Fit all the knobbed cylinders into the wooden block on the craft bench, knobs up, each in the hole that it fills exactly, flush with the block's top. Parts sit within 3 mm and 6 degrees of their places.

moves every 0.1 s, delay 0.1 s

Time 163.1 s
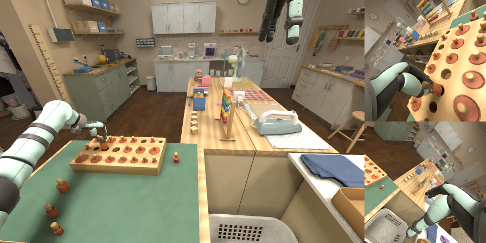C530 R536500319501600500512500599081t513490603i518589604m503590605e585487252 L407598386500600500447500415002t512468605i520454606m505453605e398569296 E507520

hold
L501502499
L501505499
L502509499
L502513498
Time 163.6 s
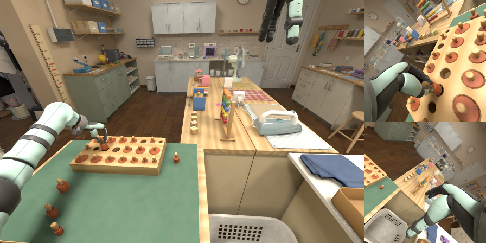C530 R536500319500600500513500599081t513490603i518589604m503590605e585487252 L407602386500600500448500415002t512468605i520454606m505453605e399570296 E507520

L501516498
L501517498
L501510498
hold
L501498498
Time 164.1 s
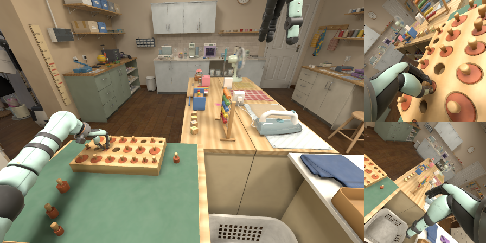C530 R536500319500600500513500599081t513490603i518589604m503590605e585487252 L407609386500600500448500415002t512468605i520454605m505453605e399574295 E507520

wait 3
Lt500497499i500502499m500501499
L501497498500499500500t500501500i500501500m500501500
Li500499500m500499500
Lt500501500i500498500m500498500
L501498499500499500500t500502500i500497500m500497500
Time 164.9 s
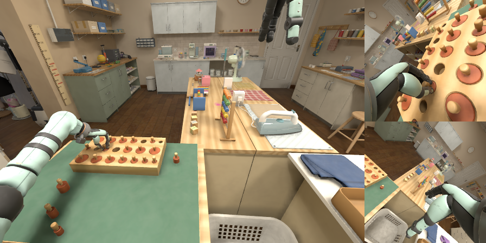C530 R536500319501600500513500599081t513490603i518589604m503590605e585487252 L407608386500600500448500414005t512470605i520453606m505453605e399574295 E507520

L501497499t500503500i500497500m500496500
L501494498t500508500i500490500m500491500
L501490498t501508500
L501482498
L500474496500499500500i500498500
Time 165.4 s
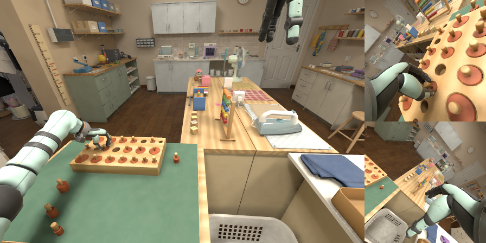C530 R536500319501600500513500599081t513490603i518589604m503590605e585487252 L407605386500600500449500414023t513478605i520443605m505443605e398572295 E507520

L498476486500498500500t500501500
L495482474500497500500
L492490460500496500500
L490496450500495500500
L489500446500495499500
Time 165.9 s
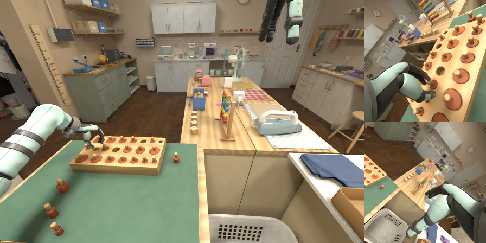C530 R536500319500600500512500599081t513490603i518589604m503590605e585487252 L404597373499600501454500411024t513479605i520442605m505443605e382573280 E507520

L489501445499495499500
L490502445499495499500
L490503446499495499500e476488449
L490503447498495500500e482491450
L490503448498496500500e487496452
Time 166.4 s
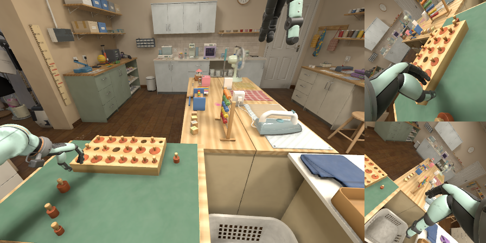C530 R536500319500600500512500599081t513490603i518589604m503590605e585488252 L398599344500600501464501407024t513479605i520442605m505443605e367568251 E507520

L491503453499496499500e492504455
L492505458499496500500e496509460
L494505466498497500500e499510469
L495506473498497500500
L497507483
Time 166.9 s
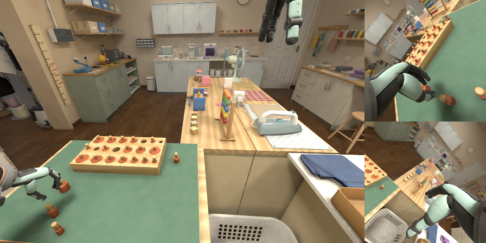C530 R536500320500600500512500599081t513490603i518589604m503590605e585488253 L393602321500600500471500404024t513479605i520442605m505442605e365573230 E507520

L499508491
hold
L500500498
hold
hold
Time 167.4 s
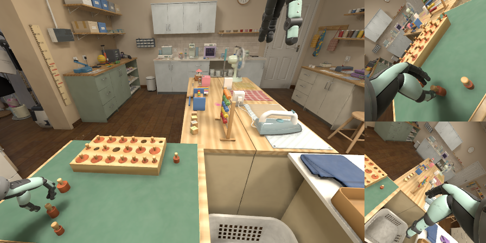C530 R536500320501600500513500599081t513490603i518589604m503590605e585488253 L393605319500600500471500404024t513479605i520442605m505442605e365574228 E507520

hold
Le505518505
Le510535508
Le514539511
Le516538513
Le515530512
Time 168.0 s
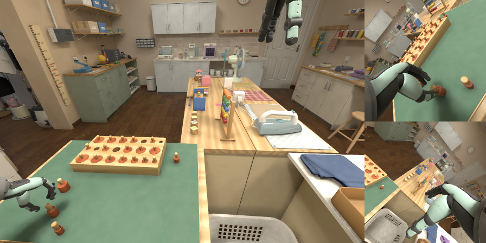C530 R536500320501600500513500599081t513490603i518589604m503590605e585488253 L393605319500600500471500404024t513479605i520442605m505442605e371590232 E507520

hold
hold
hold
L500510499t500495500i500504500m500503500
L500520499t500494500i500506500m500505500
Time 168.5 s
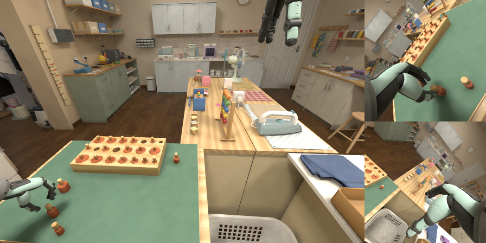C530 R536500320500600500513500599081t513490603i518589604m503590605e585488253 L393607319500600500471500404023t513478605i520443605m505443605e374596233 E507520

L500517499t500494500m500505500
L500509499t500494500i500506500m500505500
L501504499t500495500i500506500m500505500
Lt500495500i500506500m500505500
Lt500494500i500506500m500505500
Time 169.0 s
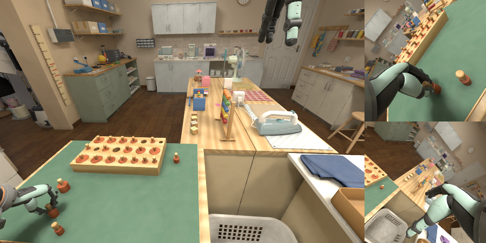C530 R536500320500600500513500599081t513490603i518589604m503590605e585488253 L393613319500600500471500404005t513470605i521452606m505452605e376599232 E507520

L500496500t500499500i500501500m500505500
L500487504501499500500t500498499i499502499m500501500e497496509
L501477510t500493497i499505498m500502498e493488517
L503474524500497500500e492481530
L503475538500495500500i499504499e495478542
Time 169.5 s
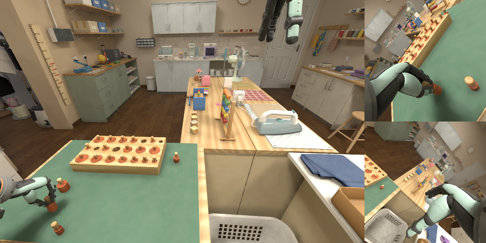C530 R536500320501600500513500599081t513490603i518589604m503590605e585488253 L393604327500600500475500403002t512468604i521454606m505453605e373594239 E507520

L503479546500495500500t501495499e500481547
L503482549501495500500t502494499e505484548
L503485549501494500500i499504499e510487547
L504486549501494501500e516489547
L504486550502494501500t501494498e520489547
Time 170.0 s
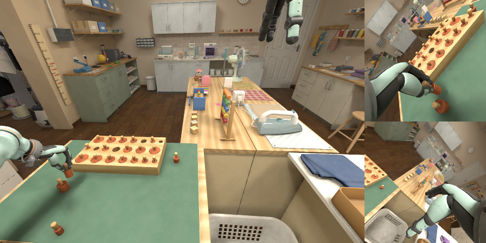C530 R536500320501600500513500599081t513490603i518589604m503590605e585488252 L394597352500600498484498401002t513468605i521454606m505453605e377584265 E507520

L504486549502494500500m500503499e524489546
L504488548501494500500e528489545
L504490548502495501500
L504495543502495501500
L504500536502496501500
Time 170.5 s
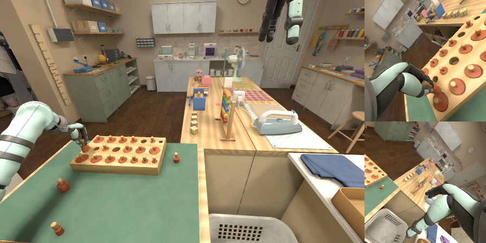C530 R536500319501600500513500599081t513490603i518589604m503590605e585487252 L395592378501600499494499400002t512468605i521454606m505453605e391576288 E507520

L503507527501497501500
L503512517501498501500
L503512508
L502509503
L501505500
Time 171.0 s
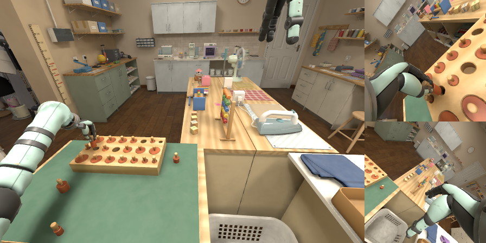C530 R536500319501600500513500599081t513490603i518589604m503590605e585487252 L396598387500600499497499400002t512468605i521454606m505454605e398575294 E507520

hold
hold
hold
L502500499
L503501500
L503502499
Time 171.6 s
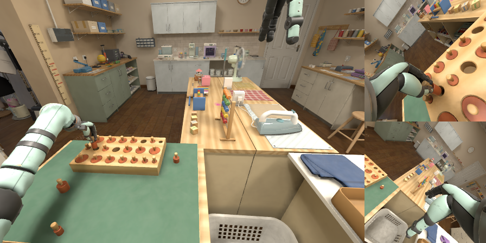C530 R536500319500600500513500599081t513490603i518589604m503590605e585487252 L396599388500600500497500400002t512468605i521454606m505454605e398576294 E507520

L502503498
L501507498
L501511497
L501515496
L500517497t502493498
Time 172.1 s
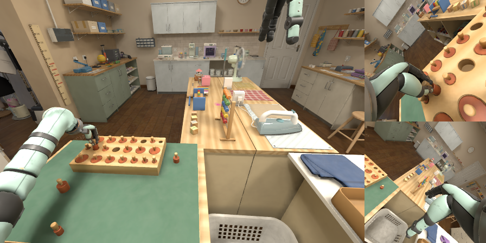C530 R536500319500600500513500599081t513490603i518589604m503590605e585487252 L396605387500600500497500400002t512468605i521454606m505453605e398579293 E507520

L500510497
L501502498
L501499498
hold
Lt501495499m500502499
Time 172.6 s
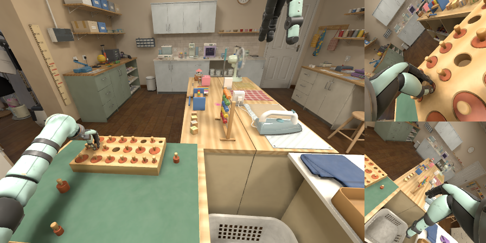C530 R536500319500600500513500599081t513490603i518589604m503590605e585487252 L396609387500600500497500400002t513468605i521454606m505453605e398580292 E507520

L501498498500499500500t500498500i500501500m500501500
Lt500501500i500499500m500499500
Li500498500m500499500
L501498499500499500500t500502500i500498500m500498500
Lt500503500i500497500m500497500
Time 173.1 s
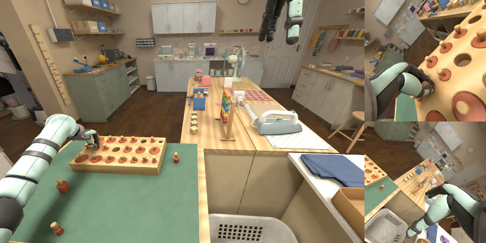C530 R536500319500600500513500599081t513490603i518589604m503590605e585487252 L396609387500600500498500400005t513470605i521453606m505452606e398580292 E507520

L501497499t500506500i500492500m500494500
L501495498t500511499i500486499m500490499
L501490498500499500500t500508499i499491499m500493499
L501481498t500504500i499497500
L500474497i499501500m500499500
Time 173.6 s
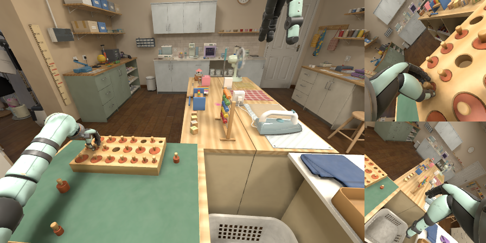C530 R536500319501600500513500599081t513490603i518589604m503590605e585487252 L396606387500600500499500400025t513479604i520441605m505442605e398579293 E507520

L498476486
L494482472
L490491459500501500500
L488498450
L488501447
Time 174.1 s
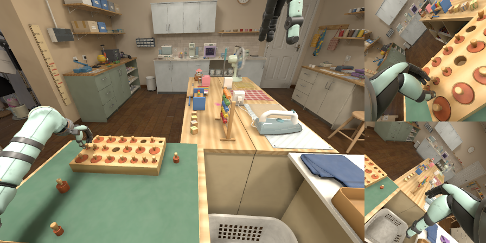C530 R536500319500600500512500599081t513490603i518589604m503590605e585487252 L392598371500600501499501400025t513479605i520442605m505442605e385582279 E507520

L488503447499501500500
L489504452e478507458
L491505458e485507463
L493506466
L494507473499501499500
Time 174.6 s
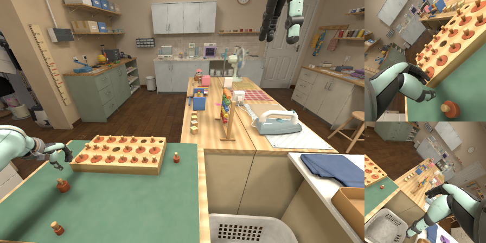C530 R536500320500600500512500599081t513490603i518589604m503590605e585488253 L387601349499600501498501400025t513479605i520442605m505442605e374586257 E507520

L496509482
L498508491
L500504496
hold
hold
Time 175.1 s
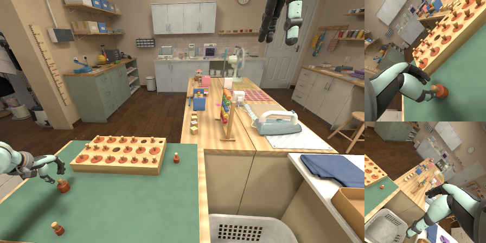C530 R536500320501600500513500599081t513490603i518589604m503590605e585488253 L385605342500600500497500400025t513479605i520442605m505442605e373588252 E507520

hold
hold
Le496492499
Le492483496
Le492483496
hold
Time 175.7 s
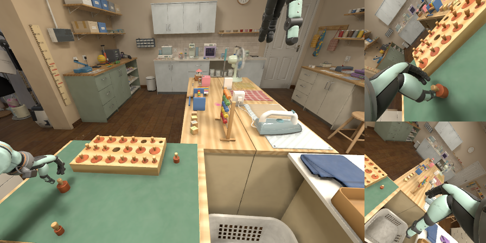C530 R536500320501600500513500599081t513490603i518589604m503590605e585488253 L385605342500600500497500400025t513479605i520442605m505442605e370582250 E507520

hold
hold
L501500499t500498500i500501500
L500510498t500493500i500505500m500504501
L500518498i500505500
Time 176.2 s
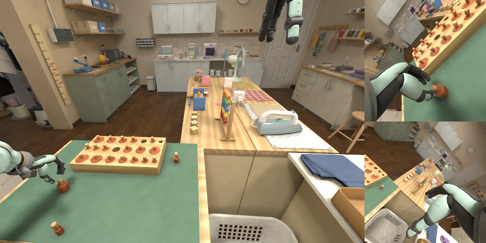C530 R536500320501600500513500599081t513490603i518589604m503590605e585488252 L385605342500600500497500400023t513478605i520443605m505442605e370583249 E507520

L500516498t500494500i500506500m500505500
L501510499t500494500i500506500m500506500
Lt500494500i500506500m500506500
L501499499t500494500i500506500m500506500
Li500506500m500506500
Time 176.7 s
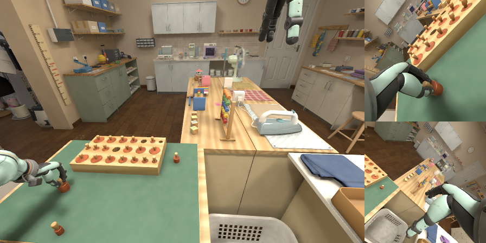C530 R536500320501600500513500599081t513490603i518589604m503590605e585488252 L385612342500600500497500400006t513469605i520451606m505450606e372586249 E507520

L501496499t500496499i500503499m500502499
L502485500t501492497i499504498m500502498
L504472503t501491497
L511463511500502500500
L519461521500504500500t501494498
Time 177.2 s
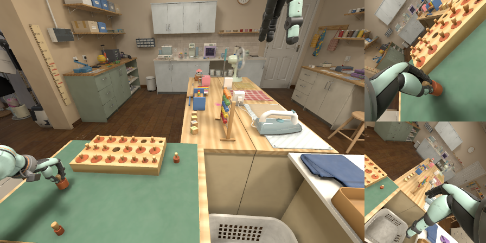C530 R536500320501600500513500599081t513490603i518589604m503590605e585488253 L386605344500600500497500400003t513467605i520452606m506452605e370580253 E507520

L526469530500506500500m500503499e511486541
L531478536500507500500e519495546
L533486539501507500500e525500547
L535491540501507500500e529502545
L535494539501507500500e533502544
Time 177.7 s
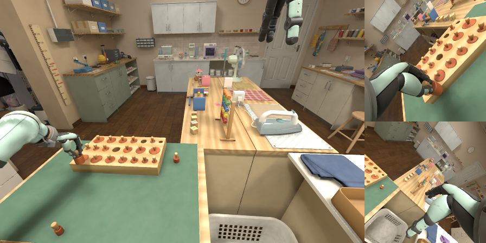C530 R536500320501600500513500599081t513490603i518589604m503590605e585488252 L401593362500600499485499401003t513468605i520453606m506452605e381576277 E507520

L534496538501507500500
L531499534502506500500
L527503529502506500500
L521508522501504500500
L515512515501503501500
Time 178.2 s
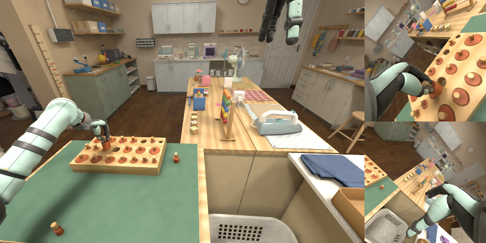C530 R536500319501600500513500599081t513490603i518589604m503590605e585487252 L417593381501600499473499404003t513468605i520453606m506452605e397575293 E507520

L509513507
L504510502
L501505499
hold
hold
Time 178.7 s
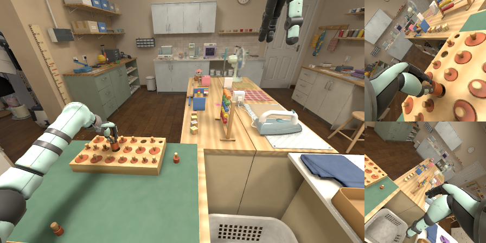C530 R536500319501600500513500599081t513490603i518589604m503590605e585487252 L420599385500600500472500404003t513468605i520453606m506452605e399577294 E507520

hold
L501501499
L501505499
L501510498
L501513498
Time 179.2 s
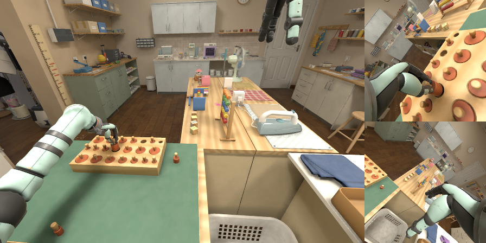C530 R536500319500600500513500599081t513490603i518589604m503590605e585488252 L420602385500600500472500404003t513468605i520453606m506452605e399578294 E507520

L501516498
L500517498
L500510499
hold
hold
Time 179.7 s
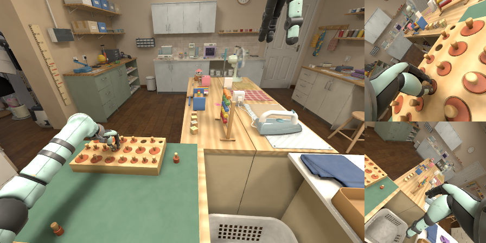C530 R536500319500600500513500599081t513490603i518589604m503590605e585488252 L420609385500600500472500404003t513468605i520453606m506452605e400582293 E507520

hold
Lt501497499i499502499m500501499
L501498499500501500500t501500500i500501500m500501500
Lt500501500i500499500m500499500
Lt500502500i500498500m500498500
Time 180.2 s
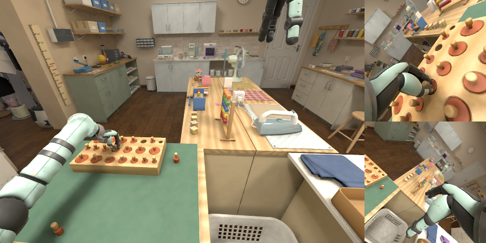C530 R536500319500600500513500599081t513490603i518589604m503590605e585488252 L420609385500600500471500404005t513469605i520452606m506452606e400582293 E507520

L501497498500501500500t500502500i500497500m500497500
Lt500503500i500497500m500497500
L500495499t500508500i500492500m500492500
L500490499t500509500i500492500m500492500
L501481498
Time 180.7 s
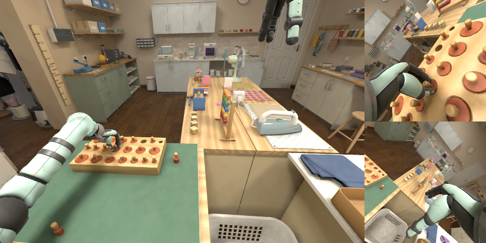C530 R536500319501600500513500599081t513490603i518589604m503590605e585488252 L420607385500600500470500405019t513476605i520444606m506444605e400581293 E507520

L501474496i500498500m500498500
L499476487
L497483474
L493490461
L491496450
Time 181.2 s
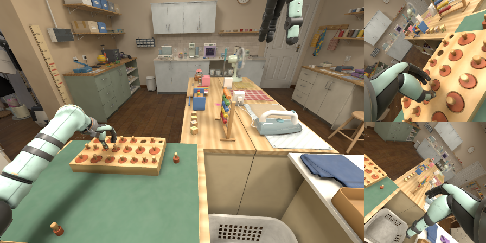C530 R536500319500600500512500599081t513490603i518589604m503590605e585487252 L417597372500600501470501405025t513479605i520442606m506442606e390579286 E507520

L492500446
L492502446e470503458
L492503446e473501457
L492503446e475498455
L492503446e478497453
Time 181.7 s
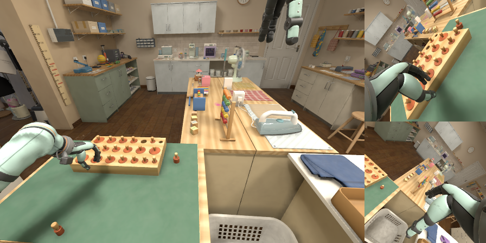C530 R536500319500600500512500599081t513490603i518589604m503590605e585488252 L413599346500600501470501405025t513479605i520442606m506442606e374580262 E507520

L492503446499499500500e483498452
L492504446e488502452
L492504448e493506453
L493504453e497508457
L493505459e501509461
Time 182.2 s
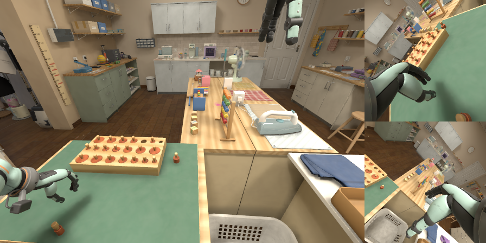C530 R536500320500600500512500599081t513490603i518589604m503590605e585488253 L408602316500600501471501404025t513479605i520442606m506442606e368583235 E507520

L495506467e503510467
L496507474e504508474
L498508483e504508483
L499507491499499500500
L500504496
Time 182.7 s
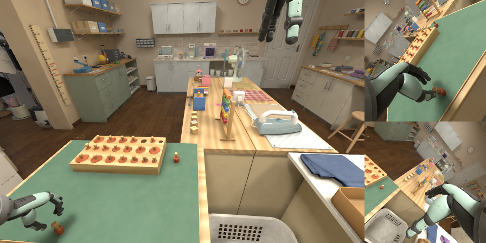C530 R536500320500600500513500599081t513490603i518589604m503590605e585488253 L406606307500600501472501404025t513479605i520442606m506442606e370588222 E507520

hold
hold
hold
L500509499t500493500i500507500m500506500
L500519499
L500517498t500493500i500507500m500506500
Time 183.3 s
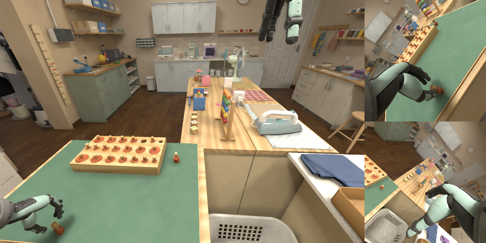C530 R536500320500600500513500599081t513490603i518589604m503590605e585488253 L406611306500600500472500404016t513475605i521447606m506446606e372591221 E507520

L501510498t500494499i499507499m500506499
L501504499t500494499i500507499m500506499
Lt500495500i500507500m500505500
Lt500496500i500505500m500505500
L501496499t500498499i499501499m499501499
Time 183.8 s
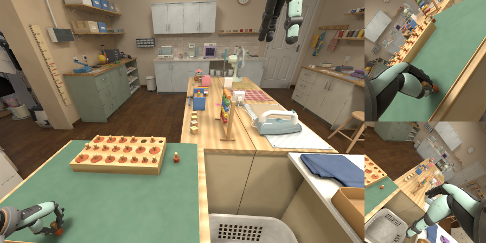C530 R536500320501600500513500599081t513490603i518589604m503590605e585488253 L406614306500600500472500404003t513469605i521455606m506452606e373593220 E507520

L502485502t500495497i499501498m499501498e496494509
L505475506
L513472518t501493498i499504499m500504499
L522473530t501494499
L527479537
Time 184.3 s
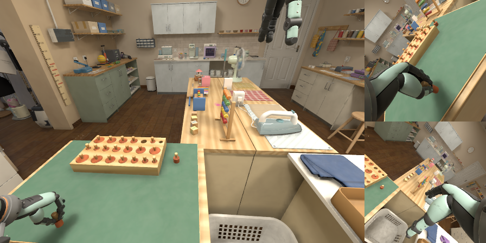C530 R536500320501600500513500599081t513490603i518589604m503590605e585488253 L410605313500600500472500404001t513468604i520455605m505453605e368583234 E507520

L529485540e500479555
L530488541e508486556
L530490541e514493554
L530491541e520501552
L531491542e525506551
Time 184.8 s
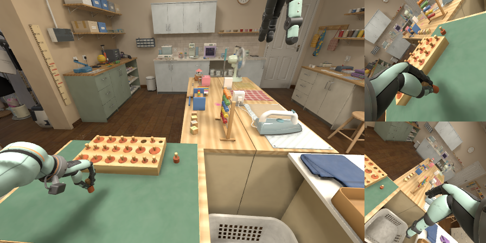C530 R536500320501600500513500599081t513490603i518589604m503590605e585488252 L426599335499600499472499404001t513468604i520456605m505453605e373576263 E507520

L531491542e530508549
L532492542e534509546
L532492542e537507543
L532492541
L532492541
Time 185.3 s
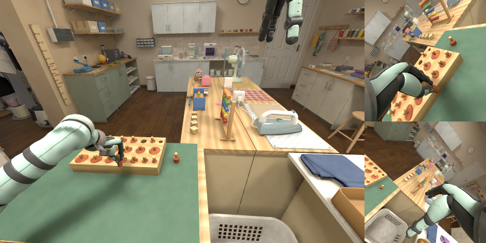C530 R536500319501600500513500599081t513490603i518589604m503590605e585487252 L443595361500600499472499404001t513468604i520456605m505453605e391578287 E507520

L531491541
L531492541
L532493541
L532494541
L530497539
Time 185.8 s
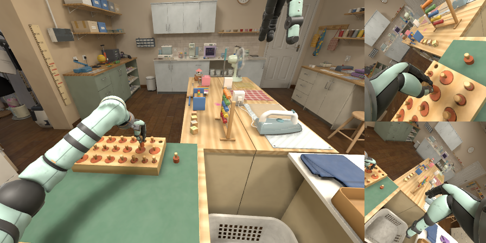C530 R536500319501600500513500599081t513490603i518589604m503590605e585487252 L459591384500600498472499404001t513468604i520456605m505453605e415572304 E507520

L527502534
L523508528
L516514519
L510517511
L505515504
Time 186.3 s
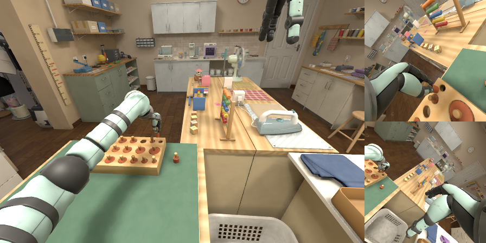C530 R536500319500600500513500599081t513490603i518589604m503590605e584487252 L469596398500600499472499404001t513468604i520456605m505453605e434566310 E507520

L502511500
L501505499
L501501498
hold
Lt499494499
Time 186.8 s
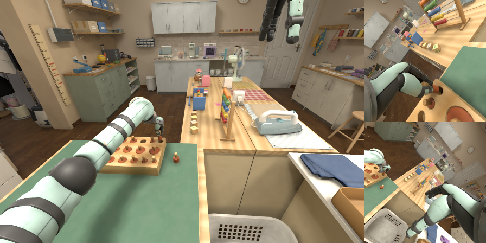C530 R536500319500600500513500599081t513490603i518589604m503590605e585487252 L470600399500600500472500404001t513468604i520456605m505453605e435568309 E507520

L500498498
hold
L499498497
hold
hold
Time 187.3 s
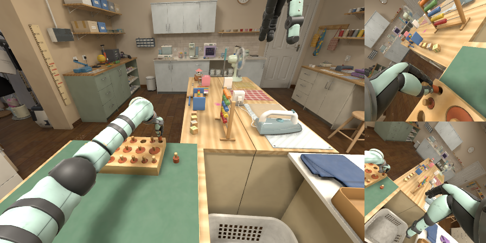C530 R536500319500600500513500599081t513490603i518589604m503590605e585487252 L470600399500600500472500404001t512468605i520456605m505453605e434568309 E507520

hold
L501500498
L501502497
L501502497
L500503497
